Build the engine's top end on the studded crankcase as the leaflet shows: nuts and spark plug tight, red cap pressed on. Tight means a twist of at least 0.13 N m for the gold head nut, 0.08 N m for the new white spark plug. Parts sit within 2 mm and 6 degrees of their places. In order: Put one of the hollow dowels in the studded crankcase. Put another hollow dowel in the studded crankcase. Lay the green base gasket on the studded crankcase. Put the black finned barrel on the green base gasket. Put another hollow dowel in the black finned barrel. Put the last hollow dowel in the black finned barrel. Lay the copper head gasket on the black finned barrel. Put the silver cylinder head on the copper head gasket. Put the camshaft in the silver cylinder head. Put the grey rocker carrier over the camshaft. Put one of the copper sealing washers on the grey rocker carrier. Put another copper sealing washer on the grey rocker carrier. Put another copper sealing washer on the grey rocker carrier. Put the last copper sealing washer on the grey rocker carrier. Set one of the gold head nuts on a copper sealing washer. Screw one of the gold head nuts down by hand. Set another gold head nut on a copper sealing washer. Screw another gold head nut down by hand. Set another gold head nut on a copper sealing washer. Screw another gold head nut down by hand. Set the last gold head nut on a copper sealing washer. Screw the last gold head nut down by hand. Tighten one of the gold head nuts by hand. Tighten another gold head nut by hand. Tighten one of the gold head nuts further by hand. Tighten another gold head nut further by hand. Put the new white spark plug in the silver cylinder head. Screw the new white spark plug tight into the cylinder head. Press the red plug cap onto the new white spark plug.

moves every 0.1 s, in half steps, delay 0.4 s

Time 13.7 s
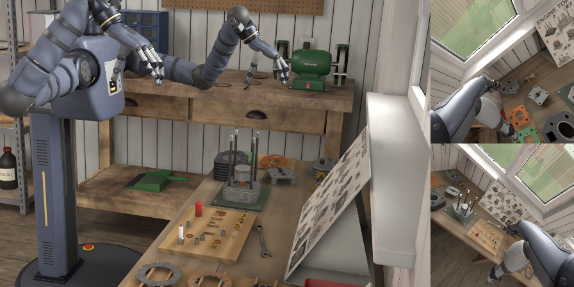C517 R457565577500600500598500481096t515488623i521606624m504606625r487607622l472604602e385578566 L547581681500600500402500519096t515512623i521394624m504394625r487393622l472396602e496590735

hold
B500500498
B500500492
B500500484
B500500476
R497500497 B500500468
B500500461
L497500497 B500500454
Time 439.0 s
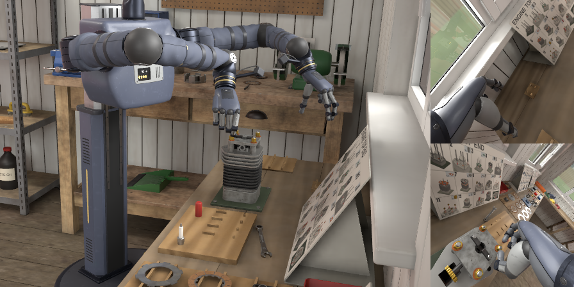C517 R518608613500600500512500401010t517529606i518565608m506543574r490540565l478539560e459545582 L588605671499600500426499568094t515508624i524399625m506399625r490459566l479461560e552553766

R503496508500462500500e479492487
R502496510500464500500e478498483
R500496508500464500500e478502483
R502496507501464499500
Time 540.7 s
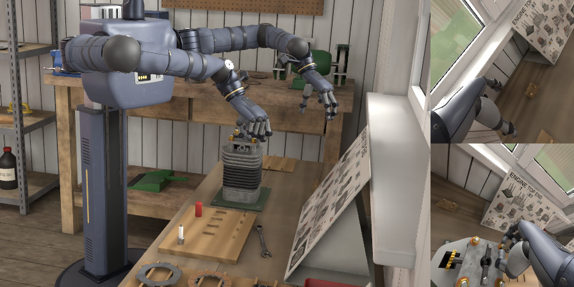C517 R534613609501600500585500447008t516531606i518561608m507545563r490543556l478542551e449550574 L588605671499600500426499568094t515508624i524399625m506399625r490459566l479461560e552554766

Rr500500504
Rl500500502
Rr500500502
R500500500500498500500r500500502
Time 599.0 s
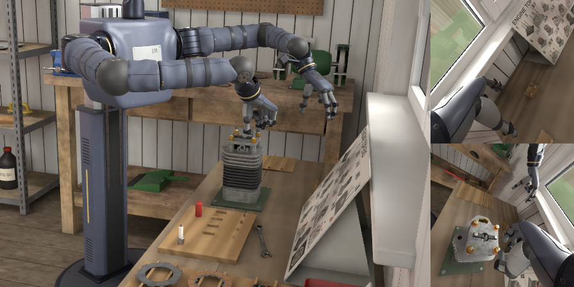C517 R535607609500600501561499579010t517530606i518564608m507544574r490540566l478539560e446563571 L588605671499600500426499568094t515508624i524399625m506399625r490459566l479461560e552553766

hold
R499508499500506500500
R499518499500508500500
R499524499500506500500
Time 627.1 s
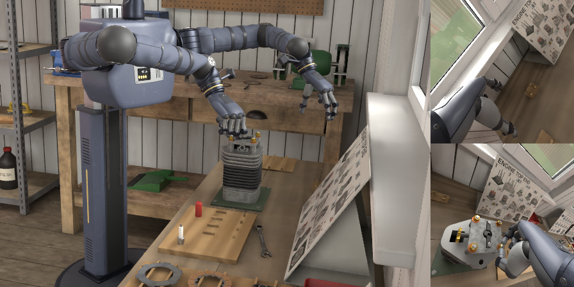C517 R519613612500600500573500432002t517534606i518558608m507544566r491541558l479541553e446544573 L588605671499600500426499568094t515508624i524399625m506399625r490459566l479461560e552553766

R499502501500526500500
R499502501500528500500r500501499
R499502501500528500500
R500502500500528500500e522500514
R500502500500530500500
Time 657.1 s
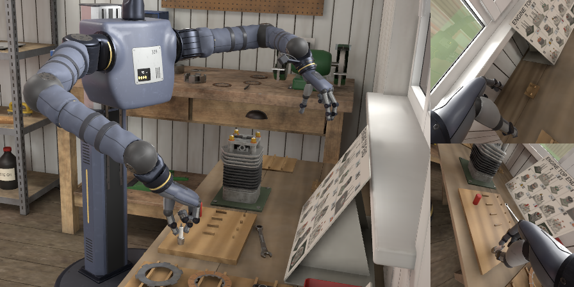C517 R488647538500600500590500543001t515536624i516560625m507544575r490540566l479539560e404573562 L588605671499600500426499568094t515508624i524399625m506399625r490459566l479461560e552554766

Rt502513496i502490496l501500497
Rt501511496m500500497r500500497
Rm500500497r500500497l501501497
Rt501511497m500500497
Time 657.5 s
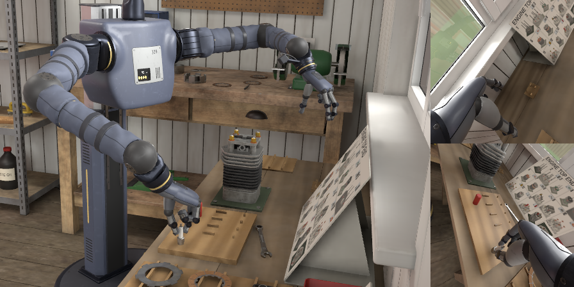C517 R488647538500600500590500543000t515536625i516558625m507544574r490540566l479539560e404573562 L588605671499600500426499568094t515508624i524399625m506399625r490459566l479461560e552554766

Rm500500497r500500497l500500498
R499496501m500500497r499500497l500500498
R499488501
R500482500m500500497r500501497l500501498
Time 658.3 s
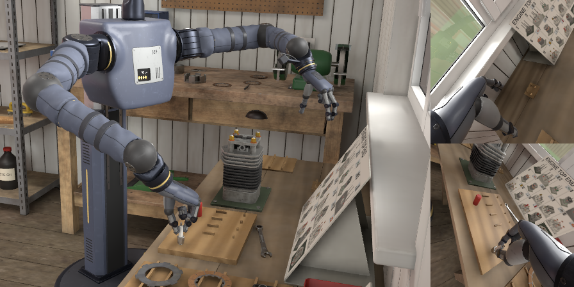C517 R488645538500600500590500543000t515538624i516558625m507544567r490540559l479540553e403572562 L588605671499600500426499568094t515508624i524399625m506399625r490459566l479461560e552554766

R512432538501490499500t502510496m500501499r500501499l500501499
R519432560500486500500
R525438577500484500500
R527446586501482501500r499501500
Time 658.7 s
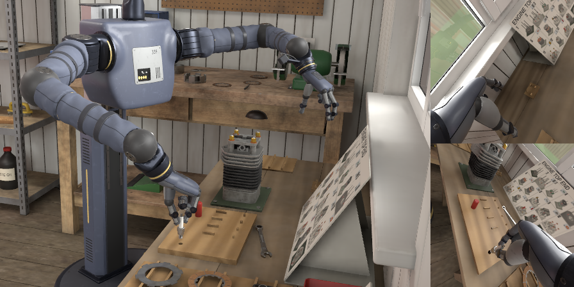C517 R488637538500600500590500543000t515538624i516558625m507544564r490541557l478541551e401567561 L588605671499600500426499568094t515508624i524399625m506399625r490459566l479461560e552554766

R527448589501480501500
R527448589500480500500e520476499
R529448588500480500500e524470500
R529448588500480500500
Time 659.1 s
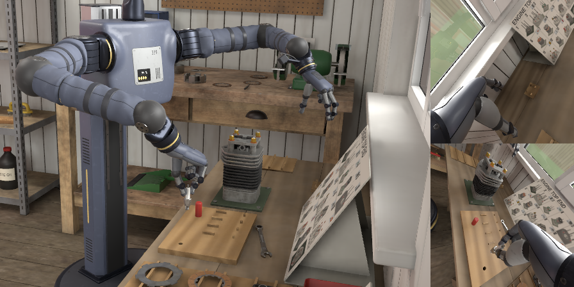C517 R493623553501600500585499553000t515538624i516558625m507545563r490542556l478542551e400561561 L588605671499600500426499568094t515508624i524399625m506399625r490459566l479461560e552554766

R527448589501480501500
R529448588500480500500
R529450588500480500500e547474505
R529452591503478500500e553472507
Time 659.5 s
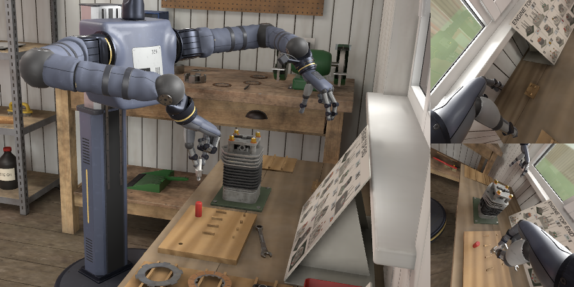C517 R499612572500600500575500566000t515538624i516558625m507545563r490542556l478542551e405556561 L588605671499600500426499568094t515508624i524399625m506399625r490459566l479461560e552554766

R529460593503478500500e556476510
R529474596500478500500e562484512
R532490599500478500500e565490515
R529514591501480499500e563498517
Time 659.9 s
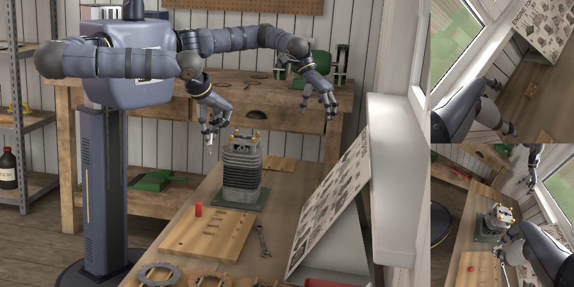C517 R505600592500600500564500577000t515538624i516558625m507545563r490543556l478542551e416550562 L588605671499600500426499568094t515508624i524399625m506399625r490459566l479461560e552554766

R524540572501484499500t503510497
R514552547500490500500
R505546521
R500530506501498499500
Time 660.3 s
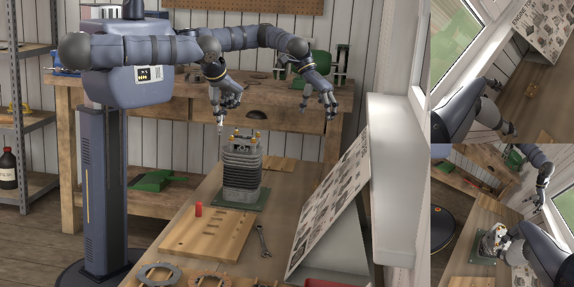C517 R512596614500600500550500586000t515538624i516558625m507545563r490543556l478542551e430548565 L588605671499600500426499568094t515508624i524399625m506399625r490459566l479461560e552554766

R500512500
hold
hold
hold
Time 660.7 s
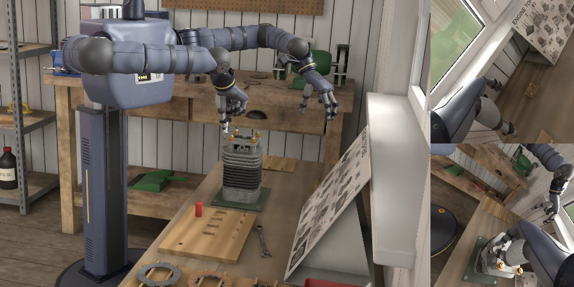C517 R515606622500600500545500590000t516538624i516558625m507545563r490543556l478542551e435552567 L589605671499600500426499568094t515508624i524399625m506399625r490459566l479461560e552554766

R500506500
R500512500
R500510500
R500506500
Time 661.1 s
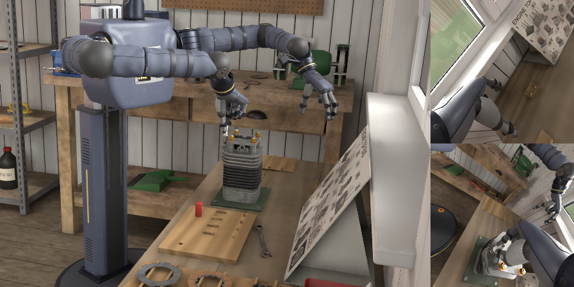C517 R515607622500600500544500590000t516538624i516558625m507545563r490543556l478542551e435553567 L588605671499600500426499568094t515508624i524399625m506399625r490459566l479461560e552554766

R499504499
hold
hold
R500502500
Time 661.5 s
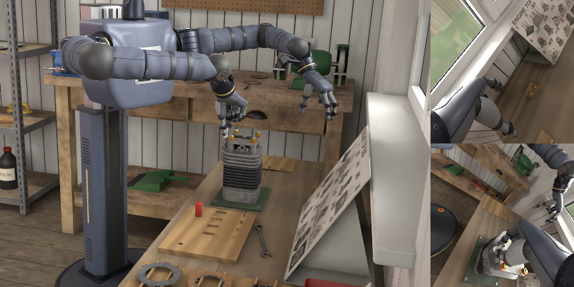C517 R515609622500600500544499590000t516538624i516558625m507545563r490543556l478542551e436554567 L588605671499600500426499568094t515508624i524399625m506399625r490459566l479461560e552554766

hold
R501502501
hold
R501502501
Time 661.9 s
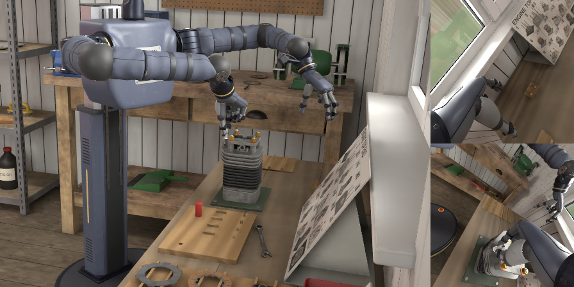C517 R515609622500600500544499590000t516538624i516558625m507545563r490543556l478542551e435554567 L588605671499600500426499568094t515508624i524399625m506399625r490459566l479461560e552554766

hold
R503502500
hold
hold
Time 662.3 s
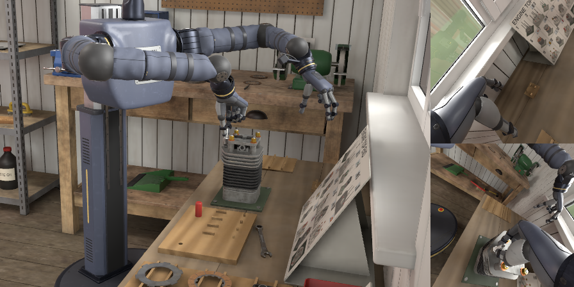C517 R515609622500600500544499590000t516538624i516558625m507545563r490543556l478542551e436554567 L588605671499600500426499568094t515508624i524399625m506399625r490459566l479461560e552554766

hold
R497502500
hold
R497502500
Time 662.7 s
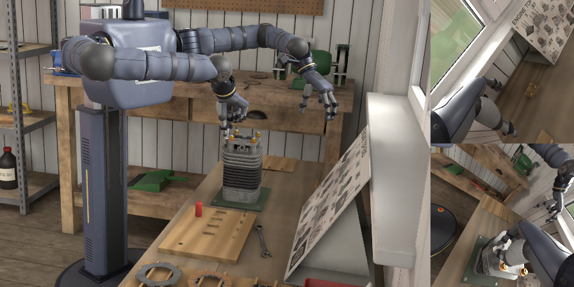C517 R516609622500600500544500590000t516538624i516558625m507545563r490543556l478542551e436554567 L588605671499600500426499568094t515508624i524399625m506399625r490459566l479461560e552554766

R496504499
hold
hold
hold
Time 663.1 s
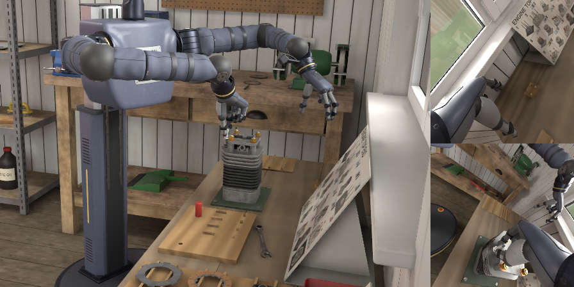C517 R515609623500600500544499590000t516538624i516558625m507545563r490543556l478542551e436554567 L588605671499600500426499568094t515508624i524399625m506399625r490459566l479461560e552554766

R501506499
R501508499
R500510500
hold
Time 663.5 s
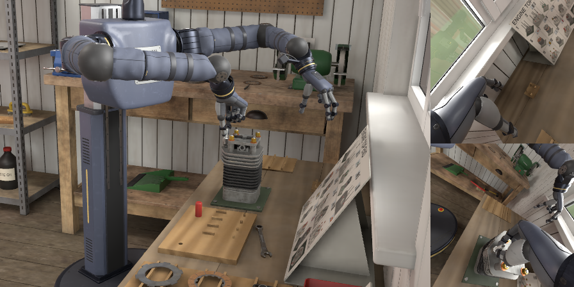C517 R515609622501600500544499590000t516538624i516558625m507545563r490543556l478542551e435554567 L588605671499600500426499568094t515508624i524399625m506399625r490459566l479461560e552554766

R499512499
hold
R499512499
hold
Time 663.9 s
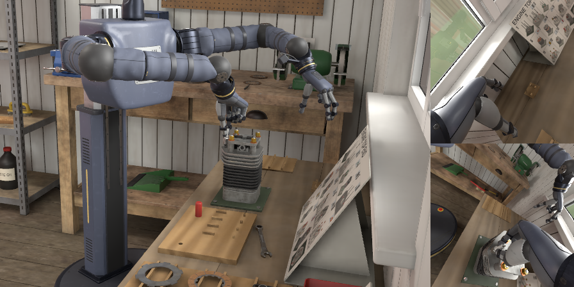C517 R515609622501600500544499590000t516538624i516558625m507545563r490543556l478542551e436554567 L588605671499600500426499568094t515508624i524399625m506399625r490459566l479461560e552554766

hold
R499504499
R499500499
R503498500
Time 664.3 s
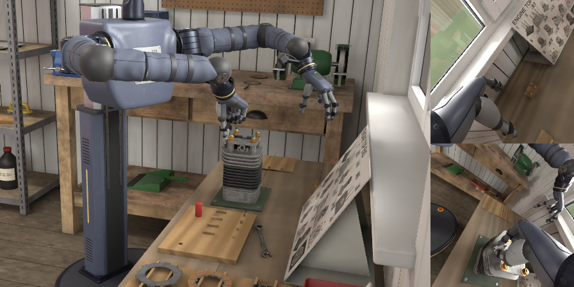C517 R515610622501600500544499590000t516538624i516558625m507545563r490543556l478542551e436555567 L588605671499600500426499568094t515508624i524399625m506399625r490459566l479461560e552554766

R504498501
hold
Rt500509497i501492497
Rt499505499i500495499
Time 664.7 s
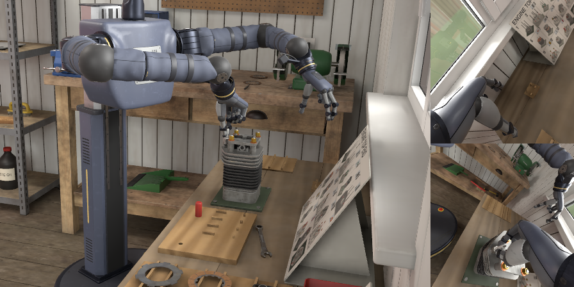C517 R515610622500600500544500590000t516538624i516558625m507545563r490543556l478542551e436555567 L588605671499600500426499568094t515508624i524399625m506399625r490459566l479461560e552554766

Rt499504499i500496499m500499501r500500501l501499501
Rm500499502r500500502l501499502
R500502500m500499503
R500504500r500499502l500499502
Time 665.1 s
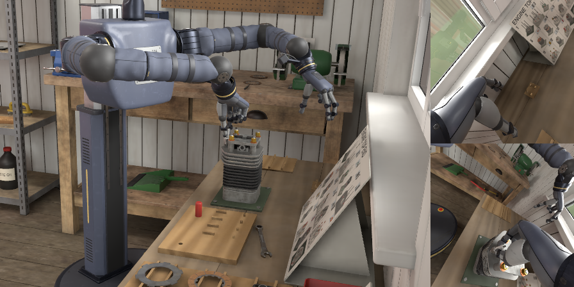C517 R516609623500600500544500590000t516537624i516558625m507545563r490543556l478542551e436554567 L588605671499600500426499568094t515508624i524399625m506399625r490459566l479461560e552554766

R499506499
R499508499e500498500
R500508500e500498500
R500508500e500500500
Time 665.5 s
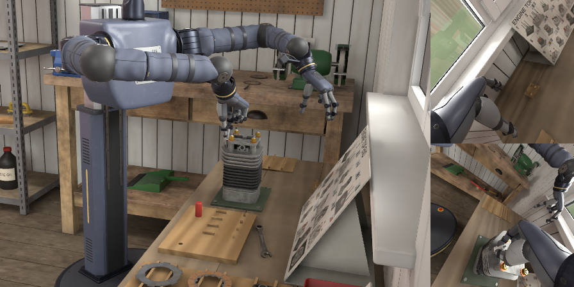C517 R516610623500600500544500590000t516537624i516558625m507544566r490542558l478541553e436555567 L588605671499600500426499568094t515508624i524399625m506399625r490459566l479461560e552554766

R500506500
Rt500506498i501495498
Rt500507498i501494498r500501499
Rt500508498i501493498m500501499r500501498l501501499
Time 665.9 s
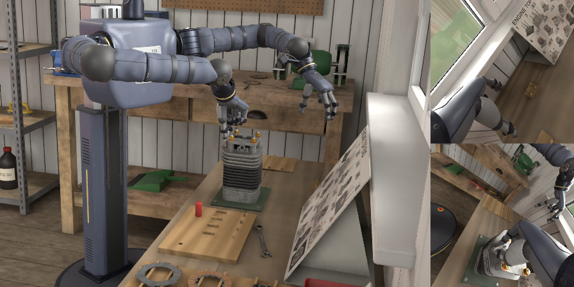C517 R516611622501600500544499590000t516537624i516558625m507544566r490541559l478540554e436555567 L588605671499600500426499568094t515508624i524399625m506399625r490459566l479461560e552553766

Rt500510497i501491497m500501498l501501498
R497504500t500511497i501490497r500501498
Rt500511496i502490497m500500498l500501499
R497504500
Rl500500499
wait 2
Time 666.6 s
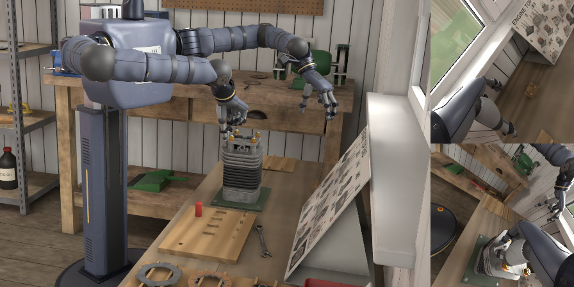C517 R515611623500600500544499590000t516537624i516557625m507545564r490543557l479541552e436555567 L588605671499600500426499568094t515508624i524399625m506399625r490459566l479461560e552554766

R500500500
hold
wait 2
R500500500
hold
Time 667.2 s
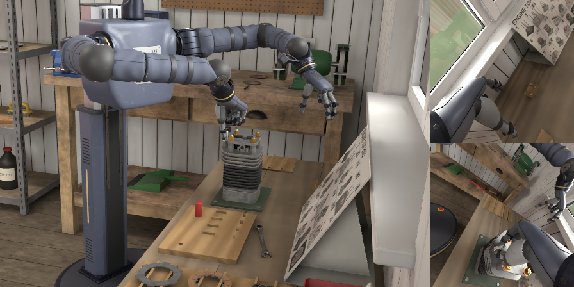C517 R515611623500600500544499590000t516537624i516557625m507545563r490543556l478542551e436554567 L588605671499600500426499568094t515508624i524399625m506399625r490459566l479461560e552554766

hold
hold
Ri501491497r500500499
Rt500505499i500496499
Rt500499500i500501500r500500501
Rt500498500i500502500r500500501
Rt500497500i500503500
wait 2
Rt500498500m500499504r500499502l500499503
Rr500500504
Rt499499500i499501500m500498505r500499504l501498506
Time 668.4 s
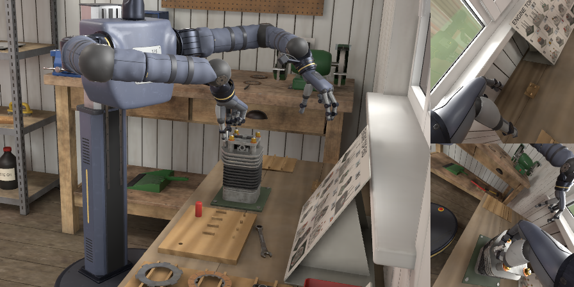C517 R515611623500600500544500590004t516534624i516561625m507545563r490543557l478541551e436554567 L588605671499600500426499568094t515508624i524399625m506399625r490459566l479461560e552554766

Rm499500506r500499503l500500504
Rr500500502l500500503
Rm499501504r500500502l500500502
Rr500500502
R500496500m500500502r500500502
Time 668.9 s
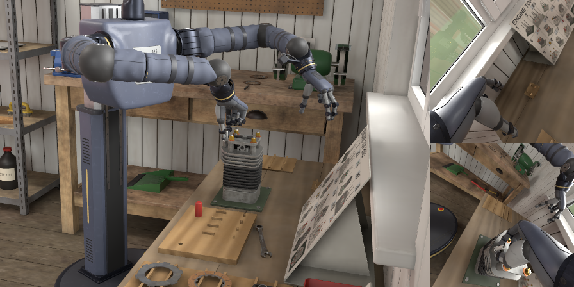C517 R515611623500600500544500590005t515532624i516562625m507543568r490542561l478540555e436554567 L588605671499600500426499568094t515508624i524399625m506399625r490459566l479461560e552554766

R499490499r500500502l501500501
hold
Rr500499501l500500501
R499498501499500501500r500499501
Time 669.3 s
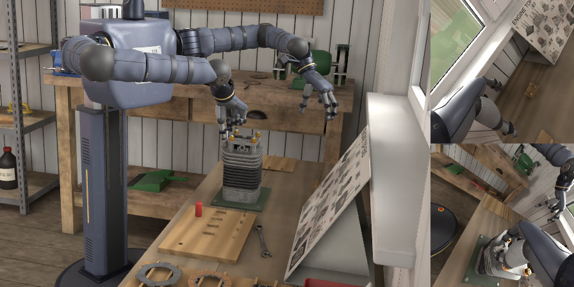C517 R515611623500600500544500590006t515532624i515562625m506544573r490542563l478540558e436554567 L588605671499600500426499568094t515508624i524399625m506399625r490459566l479461560e552554766

hold
R500500500
R500500500500472500500
R500500500500428500500
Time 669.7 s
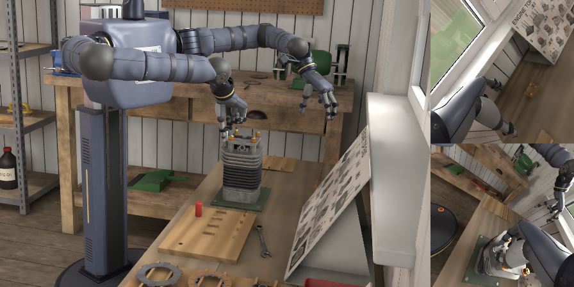C517 R515610622500600500544500590006t515532624i515562625m506543574r490541565l479540559e436554567 L588605671499600500426499568094t515508624i524399625m506399625r490459566l479461560e552554766

R501502499500400500500e576522536
R503502500500392500500
R500498503499390501500
R499498501499392501500e583498561
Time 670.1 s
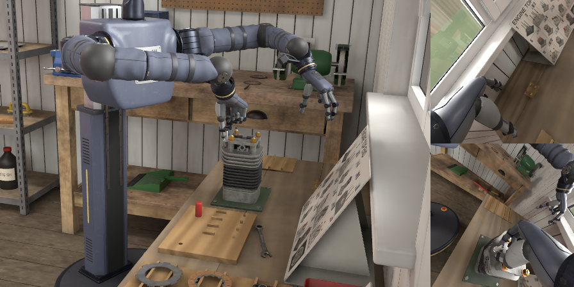C517 R515610622500600499529501596006t515532624i515562625m506543574r490541566l478540559e441557569 L588605671499600500426499568094t515508624i524399625m506399625r490459566l479461560e552554766

R500500500500420503500t499499500
R501500501499464501500
Rt499498500
hold
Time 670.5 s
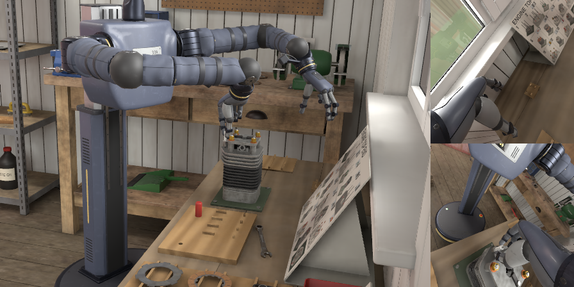C517 R515610622501600500450500586005t516533624i515562625m506543574r490541566l478540559e459559580 L589605671499600500426499568094t515508624i524399625m506399625r490459566l479461560e552554766

Ri500499500
Rt500503500i501495500
hold
Ri501495500
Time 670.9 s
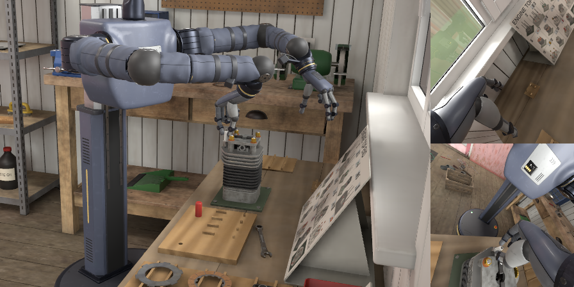C517 R515610623500600500429500571005t515533624i515562625m506543574r490541566l478540559e462559583 L588605671499600500426499568094t515508624i524399625m506399625r490459566l479461560e552554766

Rt500504500i500495500
Rt500501500i500497499
Rt501506498i501492497m500500499r500500499l501500499
Rt501512496i502488495m500500497r500500497l501500497
